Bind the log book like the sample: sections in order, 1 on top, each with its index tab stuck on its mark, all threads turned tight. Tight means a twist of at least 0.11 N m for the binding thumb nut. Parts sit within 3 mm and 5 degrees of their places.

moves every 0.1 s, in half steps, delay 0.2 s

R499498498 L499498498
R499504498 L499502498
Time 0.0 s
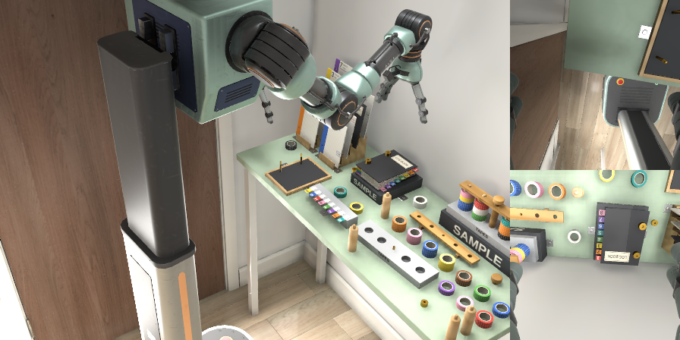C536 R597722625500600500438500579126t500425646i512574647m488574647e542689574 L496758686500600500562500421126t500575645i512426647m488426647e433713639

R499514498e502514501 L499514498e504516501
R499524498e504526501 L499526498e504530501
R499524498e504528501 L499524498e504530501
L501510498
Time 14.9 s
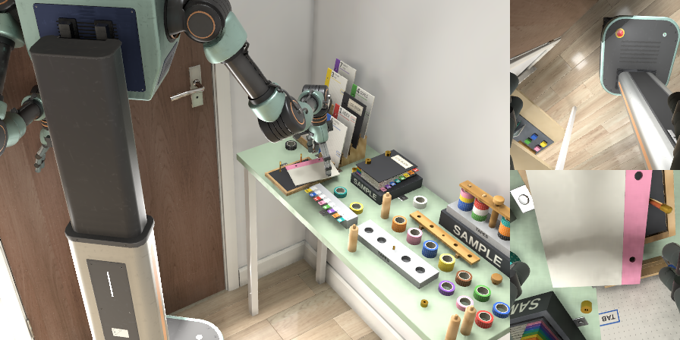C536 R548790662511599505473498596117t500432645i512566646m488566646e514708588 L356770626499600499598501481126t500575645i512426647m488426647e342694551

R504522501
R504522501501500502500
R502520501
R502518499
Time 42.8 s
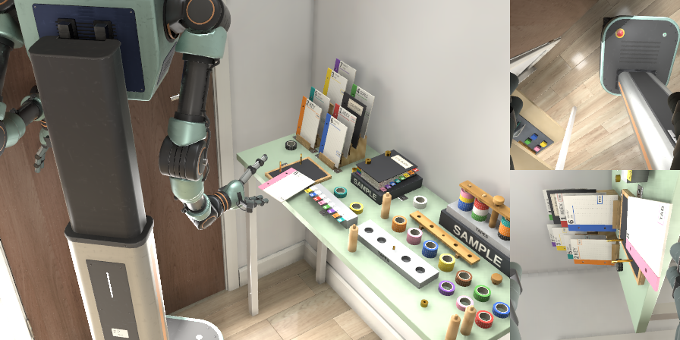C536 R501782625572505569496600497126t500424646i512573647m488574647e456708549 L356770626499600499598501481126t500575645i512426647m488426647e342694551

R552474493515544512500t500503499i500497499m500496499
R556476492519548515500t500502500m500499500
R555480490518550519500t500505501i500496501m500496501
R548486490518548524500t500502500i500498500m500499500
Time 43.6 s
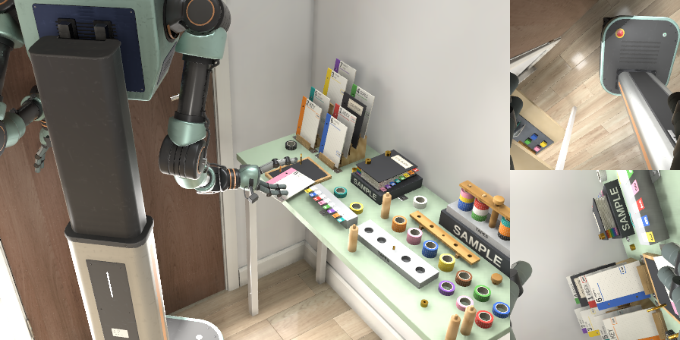C536 R520775621597515521480595525114t500434646i512565647m488565647e456710553 L356770626499600499598501481126t500575645i512426647m488426647e342694551

R518510503519538538500
R511512507518534542500t500497499
R506514510517532546500
R500516516516528548500
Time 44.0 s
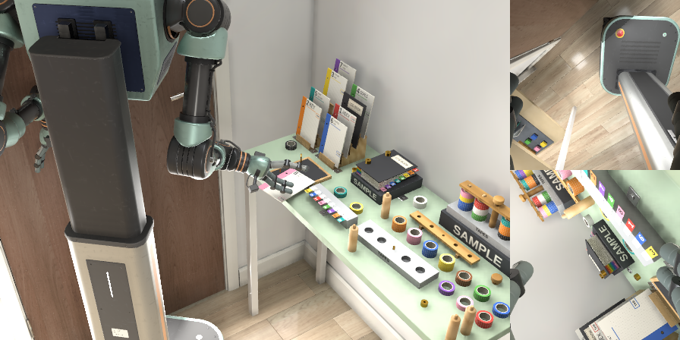C536 R526777620592538495468583545114t500434646i512565647m488565647e460713556 L356770626499600499598501481126t500575645i512426647m488426647e342694551

R494516521516524548500
R489516524517520550500
R482514526516516554500
R478512529514512556500
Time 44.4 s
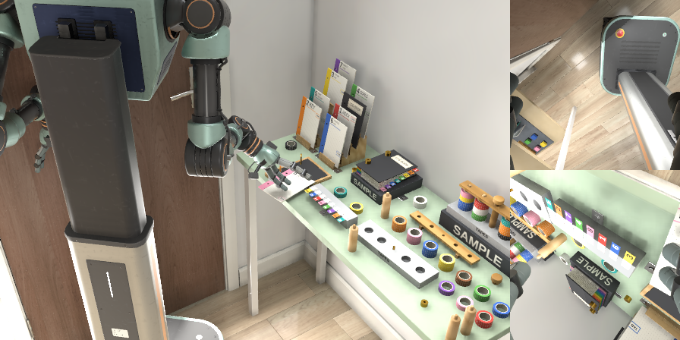C536 R526780622575564485456566560116t500433646i512566646m488566647e471714558 L356770626499600499598501481126t500575645i512426647m488426647e342694551

R473510532514508556500
R468508533514506556500
R467506530514502556500
R467504530513498553500
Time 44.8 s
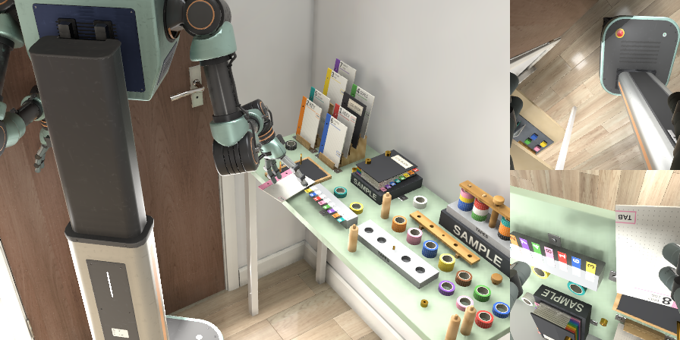C536 R520784629540591488441535572116t500433646i512566646m488566646e488713559 L356770626499600499598501481126t500575645i512426647m488426647e341694551

R470508525510498546500
R479522515506498531500
R490532508
R495524503503500505500
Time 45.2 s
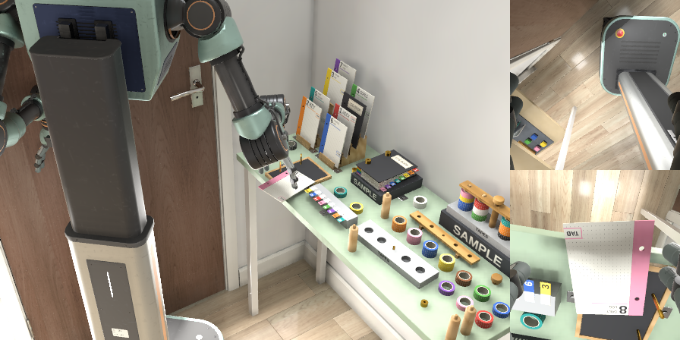C536 R513786635504600496433505574116t500433646i512566646m488566646e503708561 L356770626499600499598501481126t500575645i512426647m488426647e341694551

hold
hold
hold
R498510499
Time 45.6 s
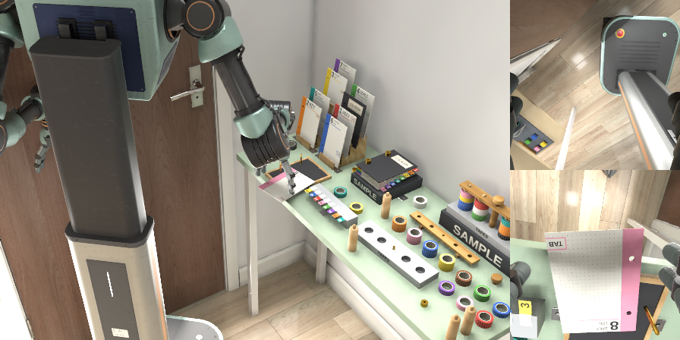C536 R511790637497600498432499574116t500433646i512566646m488566646e503709562 L356770626499600499598501481126t500575645i512426647m488426647e342694551

R498522499
R498528499
R500530500
R498528499
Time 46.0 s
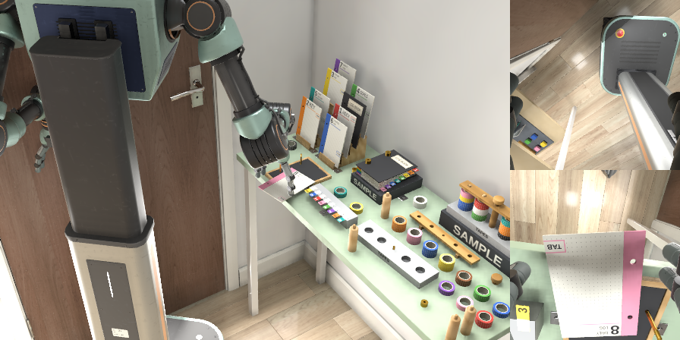C536 R511793636497600498432499574116t500433646i512566646m488566646e502709563 L356770626499600499598501481126t500575645i512426647m488426647e342694551

R498522499
R500514500
R500504500
hold
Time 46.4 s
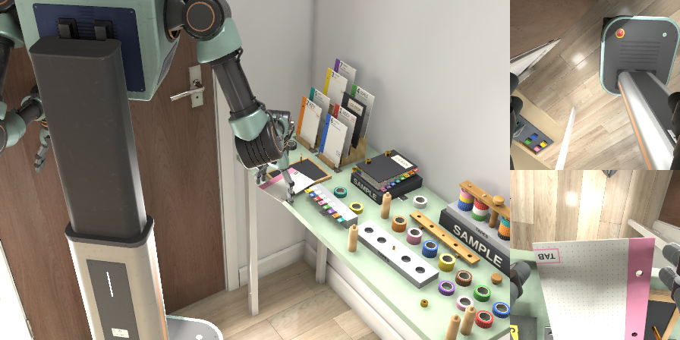C536 R511798636497600498432499574116t500433646i512566646m488566646e499711565 L356770626499600499598501481126t500575645i512426647m488426647e342694551

hold
Rt500506500i500495500m500495500
Rt500512500i500488500m500488500
Rt500505501i500497501m500497501
Rt500500499i500498500m500498500
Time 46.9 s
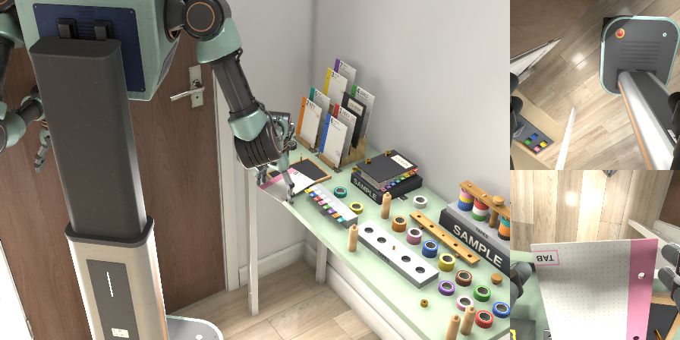C536 R511799636497600498432499574111t500435646i512564646m488564647e499711565 L356770626499600499598501481126t500575645i512426647m488426647e342694551

Rt500498501i500497501m500497501
Rt500505501i500491501m500492501
Rt500512502i500488501m500488501
Rt500501500i500501500m500501500
Rt500506500i500498500m500498500
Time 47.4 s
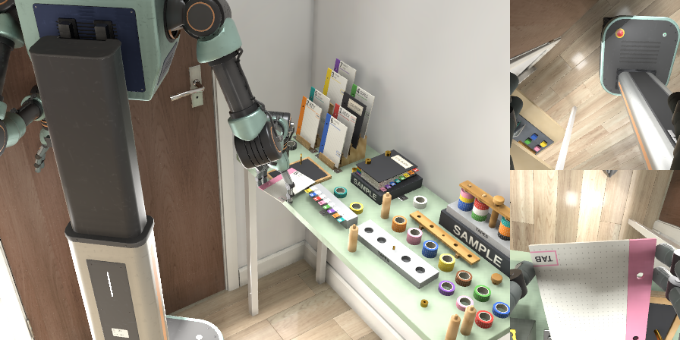C536 R511799636497600498432499574103t500438646i512558647m488558647e499711565 L356770626499600499598501481126t500575645i512426647m488426647e342694551

Rt500512501i500494501m500494501
Rt500515501i500489501m500490501
Rm500489501
Rt500514501i500487501m500488501
hold
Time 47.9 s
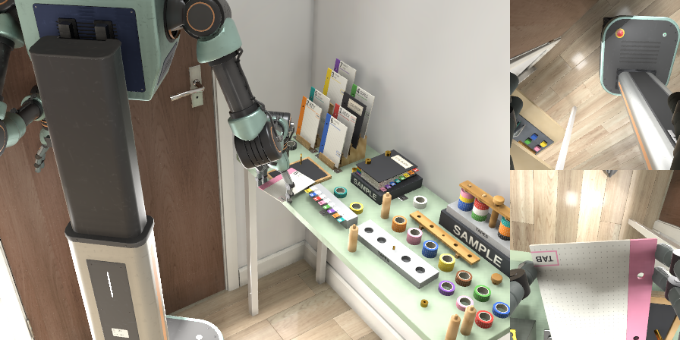C536 R511799636497600498432499574100t500441646i512557647m488558647e499711565 L356770626499600499598501481126t500575645i512426647m488426647e342694551

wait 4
R498496499
R498488499
R500476500
R501460502
R505446505500502500500
R508442515502506501500
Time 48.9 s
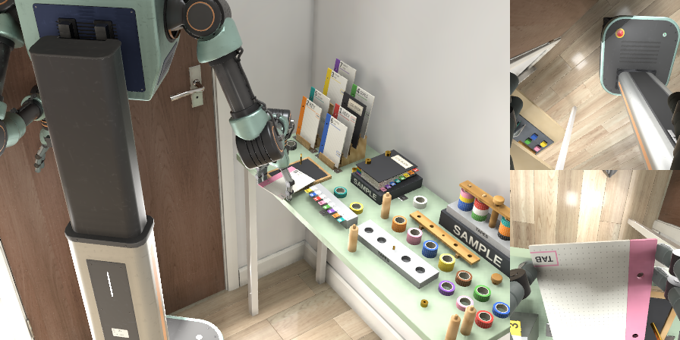C536 R511796636497600498432499574100t500440646i512557647m488558647e500711564 L356770626499600499598501481126t500575645i512426647m488426647e342694551

R514450526502512501500
R520470547501518498500
R525490561501524498500
R521506553501522498500
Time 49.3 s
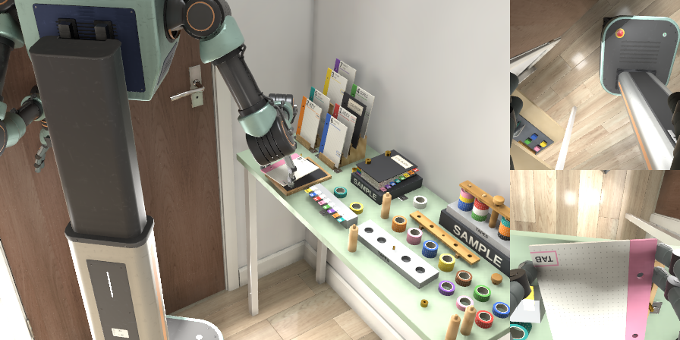C536 R514785641497600500437499578100t500440646i512557647m488558647e506707564 L356770626499600499598501481126t500575645i512426647m488426647e342694551

R514512539501516498500
R507508519
hold
R499500498502500499500
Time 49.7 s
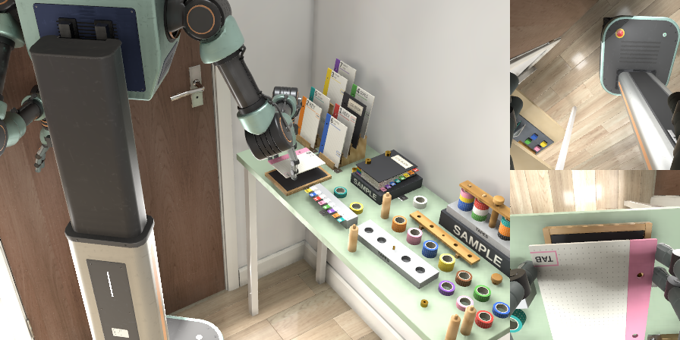C536 R518787651498600500448499586100t500440646i512557647m488558647e505711574 L356770627499600499598501481126t500575645i512426647m488426647e342694551

hold
hold
hold
hold
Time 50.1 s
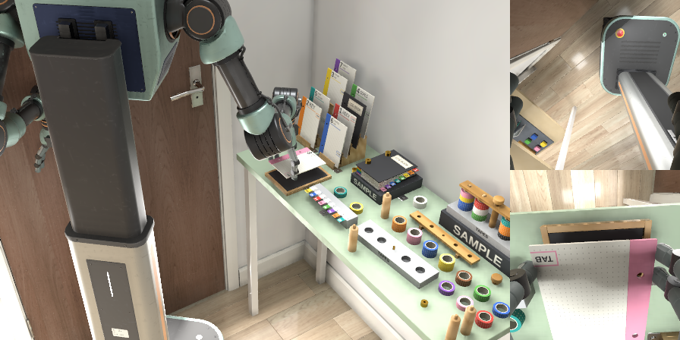C536 R518787651499600501449499586100t500440646i512557647m488558647e505711574 L356770626499600499598501481126t500575645i512426647m488426647e342694551

R503500505498500499500
R506504510
R506508510
R503512505
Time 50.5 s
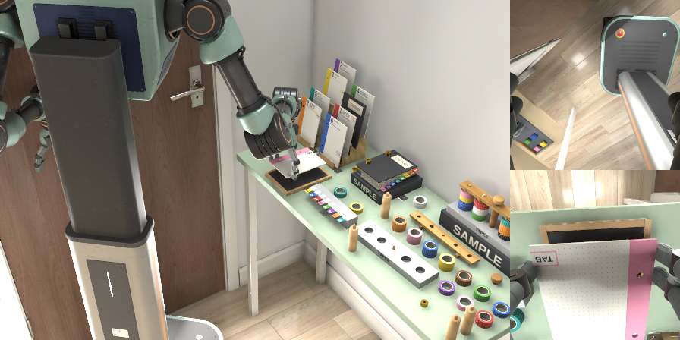C536 R519787652499600500449499586100t500440646i512557647m488558647e505711575 L356770626499600499598501481126t500575645i512426647m488426647e342694551

R500514500
R500516500498500501500
R500522500497500503500
R499526502496500505500
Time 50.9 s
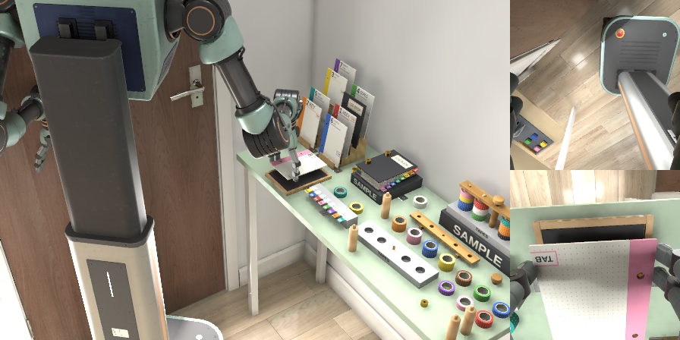C536 R519790652499600500449500586100t500440646i512557647m488558647e504712577 L356770627499600499598501481126t500575645i512426647m488426647e342694551

R500526500496500507500
R500524500496500505500
hold
R498502499
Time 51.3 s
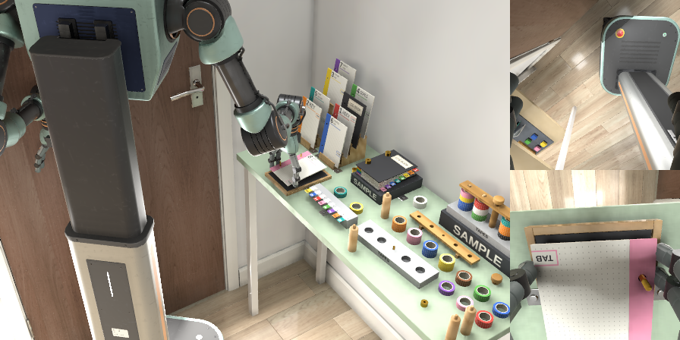C536 R519796653494600497449500586099t500440646i512557647m488557647e503713581 L356770626499600499598501481126t500575645i512426647m488426647e342694551

hold
hold
hold
R500500500499500502500t500511501i500491501m500492501
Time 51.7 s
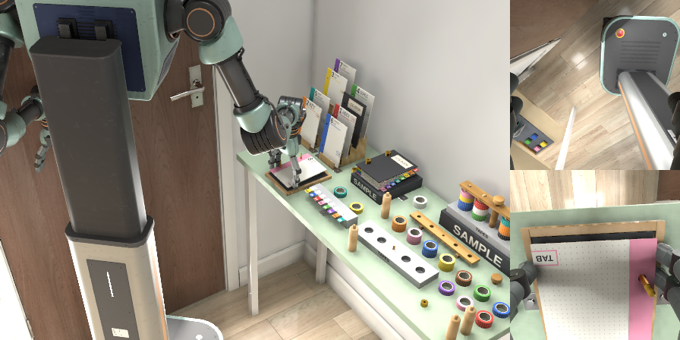C536 R519797653494600496449500586099t500440646i512557647m488557647e502713582 L356770626499600499598501481126t500575645i512426647m488426647e342694551

Rt500504500i500497500m500497500
R500498500t500499500i500501500m500501500
Rt500498500i500502500m500502500
Rt500497500i500504500m500503500
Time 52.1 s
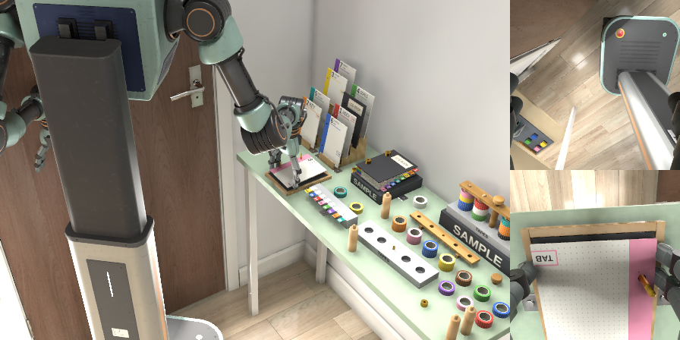C536 R519797653493600496449500586101t500439646i512558647m488557647e503713583 L356770626499600499598501481126t500575645i512426647m488426647e342694551

Rt500496500i500505500m500504500
Rt500496500i500505500m500506500
hold
Ri500502500
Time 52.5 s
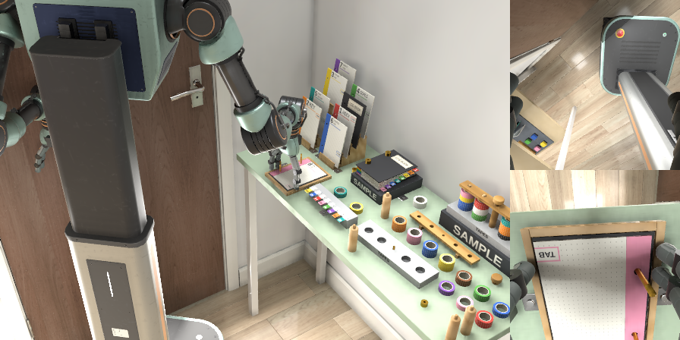C536 R519797653493600496449500586108t500436646i512562647m488561647e503713583 L356770626499600499598501481126t500575645i512426647m488426647e342694551

hold
R498494499
R498474499
R500450500
R501440498
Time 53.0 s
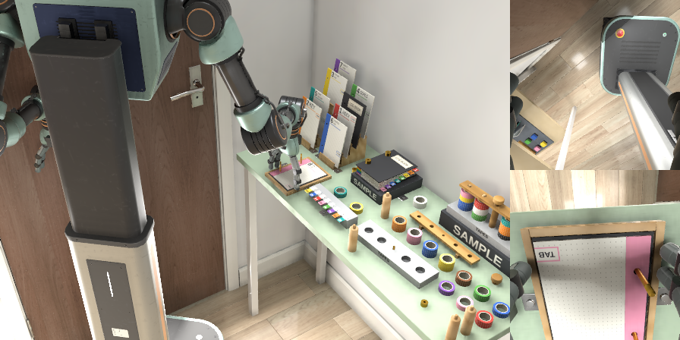C536 R519797653493600496449500586114t500434646i512565647m488565647e503713582 L356770627499600499598501481126t500575645i512426647m488426647e342694551

R499444498
R498466499
R498486499
hold
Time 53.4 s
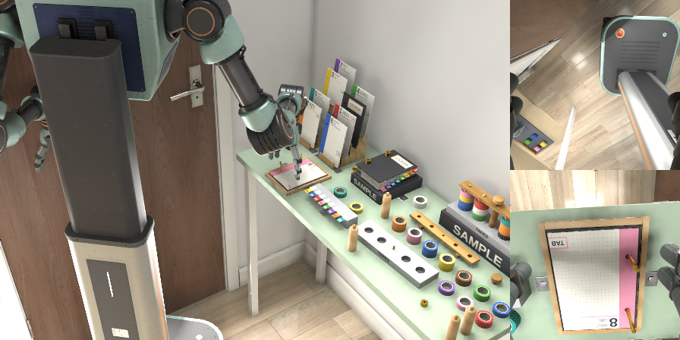C536 R519786653494600496449500586114t500433646i512565647m488565647e507711579 L356770626499600499598501481126t500575645i512426647m488426647e342694551

hold
R506496485501500498500t500505500i500497500m500497500
R515494467501498498500t500513500i500489500m500489500
R523492446503494497500i500489500
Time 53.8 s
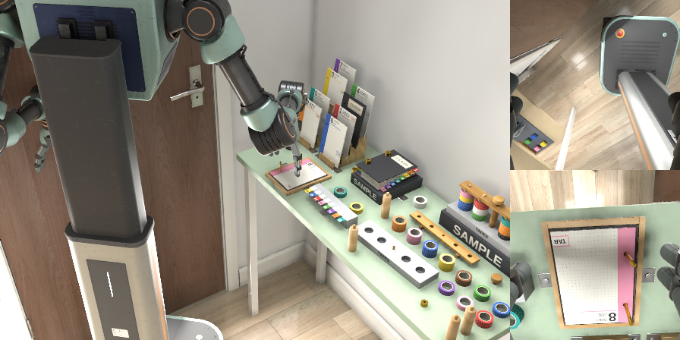C536 R519784653493600496449500586114t500433646i512565647m488565647e508711578 L356770627499600499598501481126t500575645i512426647m488426647e342694551

R529492431503492497500t500509500i500489500m500490500
R529494425503492497500t500505500i500489500m500490500
R528500429503492497500t500503500i500496500m500496500
R527508433501494496500t500505500i500496500m500496500
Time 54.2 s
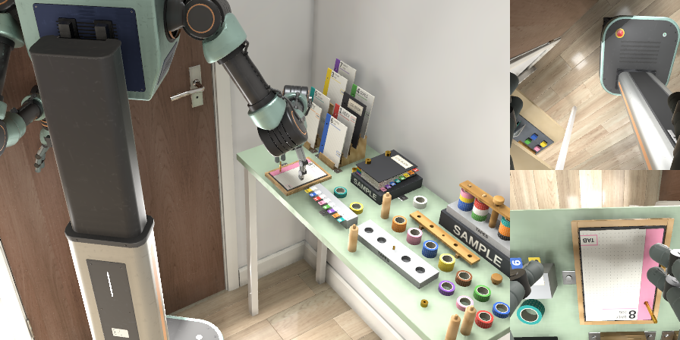C536 R524783642496600497446500584092t500446646i512554647m488555647e515704568 L356770627499600499598501481126t500575645i512426647m488426647e342694551

R526514436501494496500t500503500i500500499m500501500
R524518440503494497500i500494500m500495500
R524520440503494497500t500499500i500498500m500498500
R519518451501494498500t500502500i500497500
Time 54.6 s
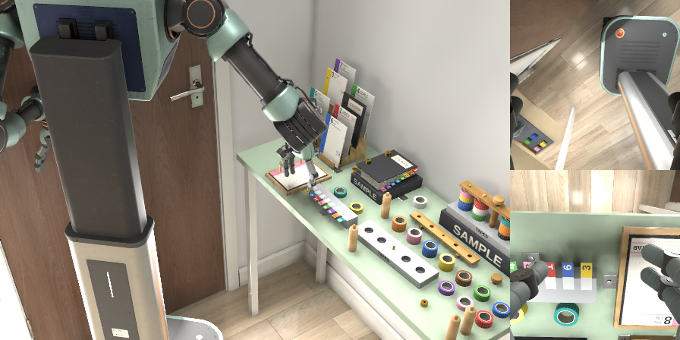C536 R530785628498600499442500581082t500450646i512548647m488549647e524692558 L356770626499600499598501481126t500575645i512426647m488426647e342694551

R514514464501496498500t500512500i500491500m500492500
R507506481t500502500i500499500m500499500
Rt500508500i500495500m500493500
Rt500496500i500505500m500503500
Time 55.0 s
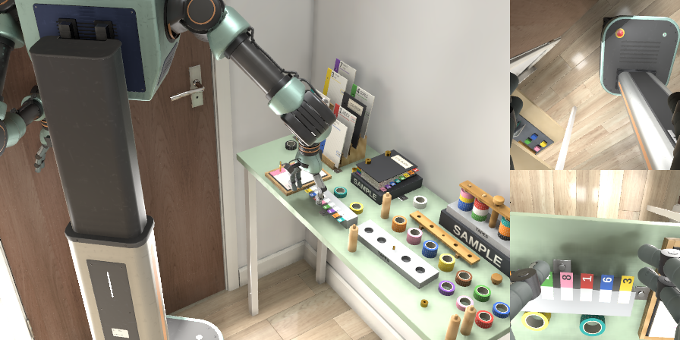C536 R535789617500600500438500579076t500452646i512544647m488546647e527685553 L356770626499600499598501481126t500575645i512426647m488426647e341694551

R498498501
hold
hold
hold
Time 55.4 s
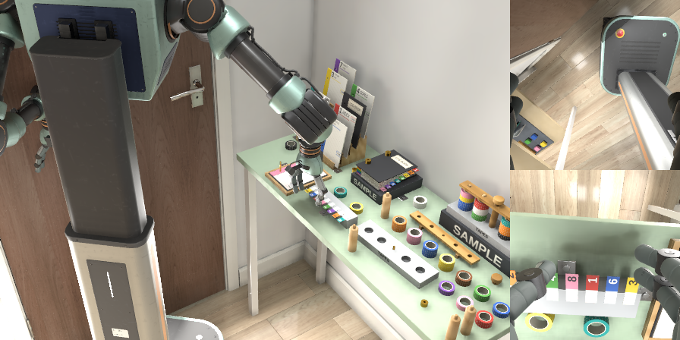C536 R535789617500600500438500579072t500455646i512544647m488544647e527684552 L356770626499600499598501481126t500575645i512426647m488426647e342694551

R496498499
hold
R498498501
hold
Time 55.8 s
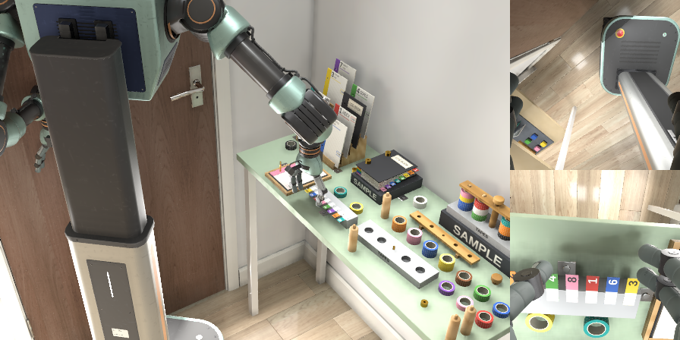C536 R535789616500600500438500579076t500453646i512546647m488546647e527684552 L356770626499600499598501481126t500575645i512426647m488426647e342694551

hold
R499514502
R501530502
R503534503499498502500
R507526506
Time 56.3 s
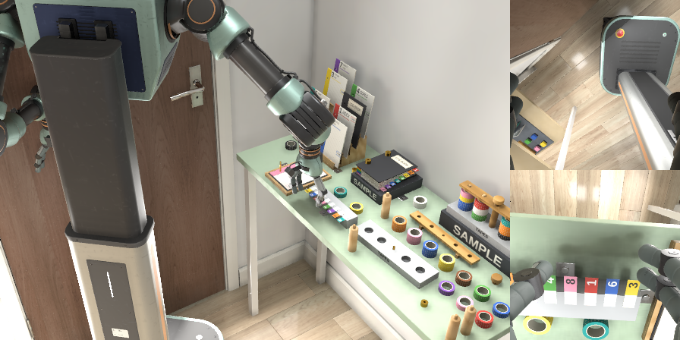C536 R535791617500600500438500579076t500453646i512546647m488546647e526686552 L356770626499600499598501481126t500575645i512426647m488426647e342694551

R508514508
R511504507
R511498507
R511498507
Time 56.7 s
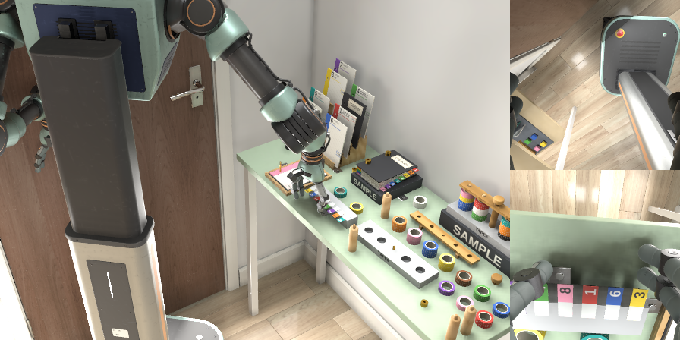C536 R536796618499600500438499578076t500453646i512546647m488546647e522692555 L356770626499600499598501481126t500575645i512426647m488426647e342694551

R509498506
R501498502
R487498494
R478498484
